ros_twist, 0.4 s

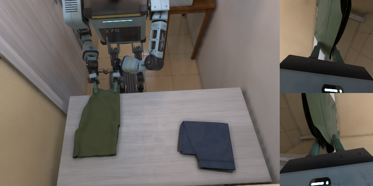R 398 -201 9, 96 14 -25, 25 3 97, 41. L 400 -65 6, 96 -14 -25, -25 3 -97, 36. Base. Camera 1022 112 1153, -46 -1 -89, 5 100 -3

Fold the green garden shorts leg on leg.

right_twist: {linear: {x: -0.003, y: -0.001, z: 0.004}, angular: {x: 0.00, y: 0.00, z: 0.00}}
right_gripper: {position: 0.021}
left_twist: {linear: {x: -0.001, y: 0.001, z: 0.008}, angular: {x: 0.00, y: 0.00, z: 0.00}}
left_gripper: {position: 0.016}
cmd_vel: {linear: {x: 0.000, y: 0.000}, angular: {z: 0.000}}
